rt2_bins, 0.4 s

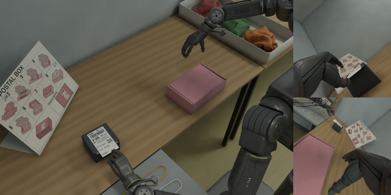R 583 -69 182, 0 0 -100, 27 96 0, 81, tips 13 -10 103, 18 89 104, 3 90 105, -10 90 102, -23 87 86. L 408 536 102, 83 -7 -56, -56 4 -83, 21, tips 13 -17 105, 13 -65 105, 5 -36 62, -8 -34 56, -18 -33 50. Base. Camera -98 827 1076, 51 -44 -74, -65 -76 1

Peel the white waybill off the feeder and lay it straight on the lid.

0 128 127 128 128 128 128 0 128 128 128 128 128 128 128 128 128 128 128 128 128 128 128 131 127 119 129 126 128 219 128 124 127 128 132 127 128 127 128 128 128 128 129 128 128 128 128 128
